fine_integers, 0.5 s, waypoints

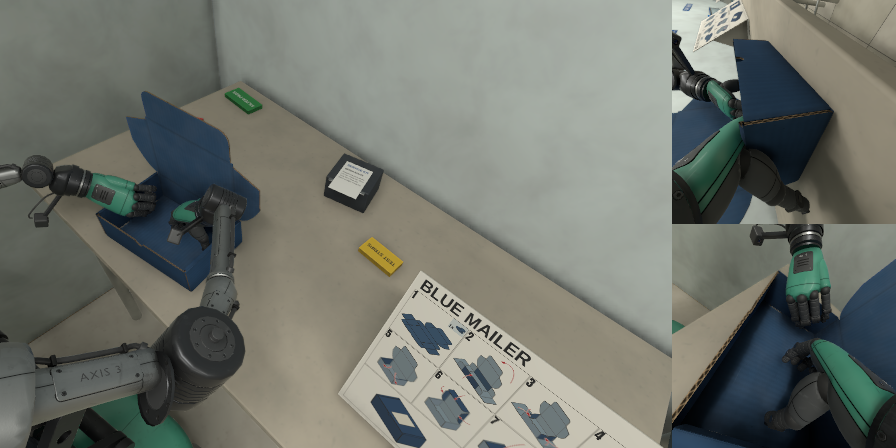R 480 -26 17, -3 1 -100, 9 100 0, 79, tips 13 3 124, 21 93 125, 3 100 124, -13 95 122, -27 93 108. L 493 129 27, 74 4 -67, -2 100 3, 45, tips 16 10 123, 22 -55 125, 5 -44 114, -11 -44 110, -28 -57 109. Base. Camera 136 -512 775, 59 25 -76, 52 -84 13
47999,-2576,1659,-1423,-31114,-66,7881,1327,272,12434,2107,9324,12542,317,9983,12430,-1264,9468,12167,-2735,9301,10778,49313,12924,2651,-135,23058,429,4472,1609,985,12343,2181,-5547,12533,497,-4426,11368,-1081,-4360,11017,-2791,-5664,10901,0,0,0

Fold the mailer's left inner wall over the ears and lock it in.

47887,-2967,266,-1388,-30928,102,7886,1522,-15,12436,2106,9342,12540,437,9296,12526,-1271,9501,12119,-2776,9610,10702,49716,13411,451,-410,22835,642,3015,1619,946,12355,2184,-5553,12533,609,-3437,10593,-994,-3458,10333,-2743,-5758,11000,13,3,2
